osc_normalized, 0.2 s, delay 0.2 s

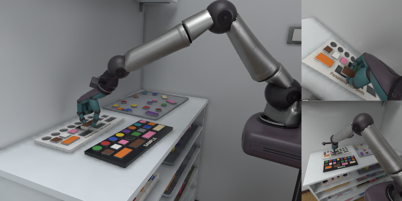R 636 357 47, 0 0 -100, 98 17 0, 13, tips 15 26 124, 16 64 125, 7 45 62, -10 43 56, -22 42 51. Base. Camera 36 931 362, 50 -83 -27, -85 -53 5

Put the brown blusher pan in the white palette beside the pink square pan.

[0.000, 0.000, -0.002, 0.000, 0.000, 0.000, 1.00, 0.000, 0.000, 0.000, 0.000, 0.000, 0.000, 0.000, 0.000, 0.000, 0.000, 0.000, 0.000, 0.000, 0.000, 0.000, 0.000, 0.000, 0.000]
